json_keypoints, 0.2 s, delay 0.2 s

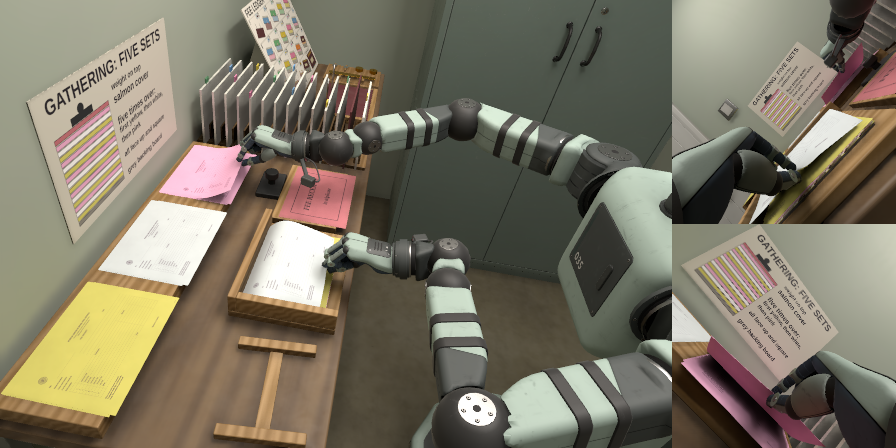R 774 -224 81, 71 0 -71, 71 0 71, 0, tips 13 32 105, 14 43 105, 5 37 58, -8 34 51. L 545 10 47, 65 0 -76, -76 -2 -65, 0, tips 12 -32 105, 14 -45 106, 5 -37 62, -8 -34 54. Base. Camera 513 591 610, 4 -78 -63, -98 -15 11
{"right": {"points": [689.0, -224.3, 165.8, 766.5, -223.7, 73.6, 780.7, -223.7, 87.7], "thumb": [12.7, 31.9, 105.0], "index": [14.2, 43.2, 105.3], "middle": [5.3, 36.6, 57.6], "ring": [-8.2, 34.1, 51.5]}, "left": {"points": [467.4, 10.7, 138.9, 537.5, 10.0, 41.0, 552.7, 10.3, 53.9], "thumb": [12.4, -32.0, 105.0], "index": [13.7, -44.6, 105.9], "middle": [5.3, -36.5, 61.9], "ring": [-8.3, -33.8, 54.5]}, "base": [0.0, 0.0, 0.000]}

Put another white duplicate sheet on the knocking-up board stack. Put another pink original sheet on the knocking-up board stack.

{"right": {"points": [658.7, -221.3, 214.3, 744.4, -221.2, 129.8, 757.4, -221.2, 145.4], "thumb": [13.6, 38.5, 102.5], "index": [14.8, 38.9, 103.6], "middle": [5.2, 36.6, 57.5], "ring": [-8.2, 34.1, 51.4]}, "left": {"points": [455.8, 12.3, 147.1, 519.8, 11.8, 44.7, 541.0, 12.0, 61.5], "thumb": [12.5, -25.3, 104.3], "index": [12.5, -53.2, 105.1], "middle": [5.3, -36.6, 62.6], "ring": [-8.3, -33.8, 55.0]}, "base": [-0.1, 0.1, 0.000]}
